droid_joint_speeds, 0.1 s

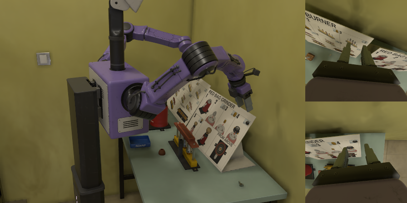R joints 157 40 27 111 97 60 29, 547 -250 319, 43 0 -90, 0 -100 0, 50. L joints 141 40 40 96 89 65 26, 617 250 321, 47 1 -88, 1 -100 0, 34. Torso joints 839. Base. Camera -335 -1212 814, 39 85 -36, 91 -41 1

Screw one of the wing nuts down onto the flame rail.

[0.04, 0.02, -0.01, 0.04, -0.01, 0.00, 0.01, 0.47, 0.03, 0.02, -0.01, 0.04, -0.01, 0.00, 0.02, 0.64, 0.000, 0.000, 0.000, 0.00]
